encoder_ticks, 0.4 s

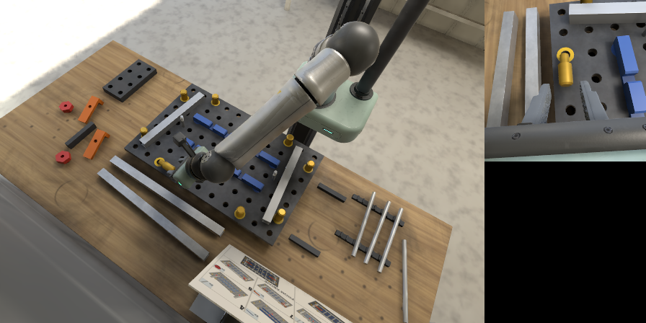R joints -19 45 -36 93 -22 46 100, 596 -203 96, -2 -66 -76, -100 3 0, 38. Torso joints 520. Base. Camera 838 110 807, -45 -21 -87, -52 85 7
1830,2562,1634,3103,1795,2572,3183,38,520,0,0,2048

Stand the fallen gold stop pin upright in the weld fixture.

1854,2582,1645,3106,1774,2544,3201,38,520,0,0,2048
